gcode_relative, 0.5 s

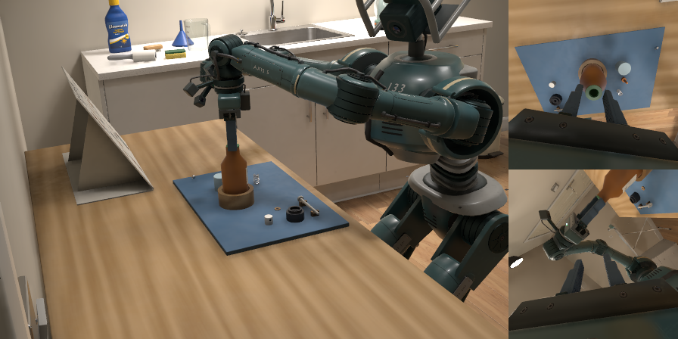R 454 -136 244, -1 100 0, -51 -1 -86, 37. L 521 21 161, 0 -3 -100, -32 -95 2, 38. Base. Camera 914 1302 613, -30 -88 -36, -94 35 -6

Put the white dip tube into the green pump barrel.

T2 G91 G1 X-52.2 Y24.9 Z1.2 A0.6 B0.7 C-20.3 S32.7
